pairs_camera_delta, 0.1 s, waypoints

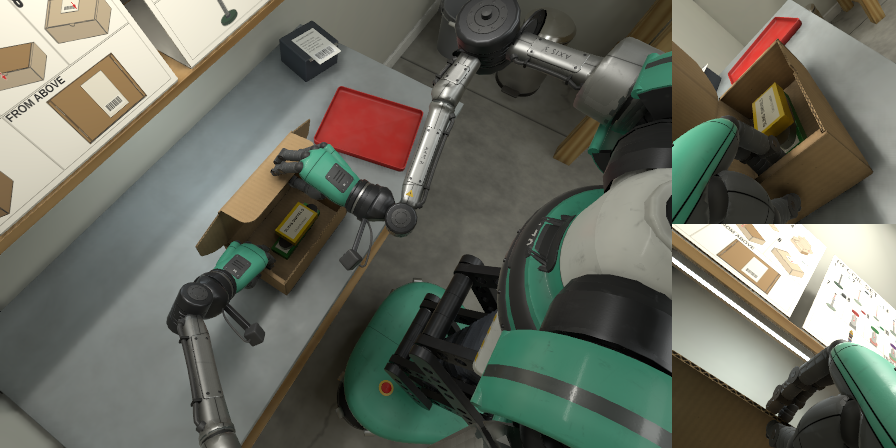R -93 -89 688, -72 -14 68, -46 -64 -61, 3, tips 15 38 123, 23 56 126, 7 57 127, -10 41 57, -22 41 52. L -156 98 799, -3 24 97, -54 81 -22, 3, tips 15 -41 123, 25 -59 124, 5 -60 124, -10 -43 56, -22 -42 51. Base. Camera 814, 5 -43 -90

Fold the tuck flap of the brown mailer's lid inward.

R: position x=-1 y=+5 z=+11 rotation rx=-3.9 ry=+6.3 rz=-3.2 grip=+7 thumb thumb_x=+0 thumb_y=-7 thumb_z=+0 index index_x=-1 index_y=+7 index_z=-1 middle middle_x=-1 middle_y=+6 middle_z=-2 ring ring_x=+0 ring_y=+0 ring_z=+1 little little_x=+0 little_y=+0 little_z=+0 | L: position x=+1 y=+4 z=+11 rotation rx=-0.6 ry=+0.6 rz=-0.3 grip=-3 thumb thumb_x=+4 thumb_y=-31 thumb_z=-16 index index_x=-3 index_y=+15 index_z=-6 middle middle_x=+0 middle_y=+14 middle_z=-6 ring ring_x=+0 ring_y=+0 ring_z=+0 little little_x=+0 little_y=+1 little_z=+0 | base forward=+0 left=+0 turn_left=+0.0
